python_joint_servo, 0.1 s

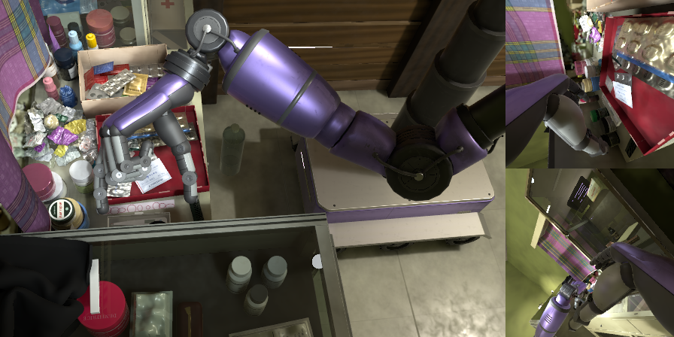R joints 4 12 3 118 81 -56 29, 663 -142 1183, 1 100 -7, 99 0 13, 168, tips 26 -18 216, 37 182 218, 7 183 219, -22 184 213, -49 181 180. L joints 40 13 -40 80 -29 -94 10, 883 422 949, -6 81 -58, -100 -6 1, 100, tips 27 4 217, 26 -168 219, 11 -76 130, -17 -71 116, -37 -68 104. Torso joints 603. Camera 823 886 1893, -15 -47 -87, -99 12 10
right.servo_j([0.068, 0.206, 0.053, 2.066, 1.416, -0.969, 0.509])
right.gripper.move(0.168)
right.move_thumb(0.026, -0.018, 0.216)
right.move_index(0.037, 0.182, 0.218)
right.move_middle(0.007, 0.183, 0.219)
right.move_ring(-0.022, 0.184, 0.213)
right.move_little(-0.049, 0.181, 0.180)
left.servo_j([0.694, 0.225, -0.702, 1.400, -0.503, -1.641, 0.175])
left.gripper.move(0.100)
left.move_thumb(0.027, 0.004, 0.217)
left.move_index(0.026, -0.168, 0.219)
left.move_middle(0.011, -0.076, 0.130)
left.move_ring(-0.017, -0.071, 0.116)
left.move_little(-0.037, -0.068, 0.104)
torso.move(0.603)

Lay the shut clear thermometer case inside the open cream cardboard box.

right.servo_j([0.069, 0.206, 0.054, 2.064, 1.419, -0.970, 0.507])
left.servo_j([0.677, 0.237, -0.690, 1.423, -0.489, -1.616, 0.184])
left.move_index(0.026, -0.167, 0.219)
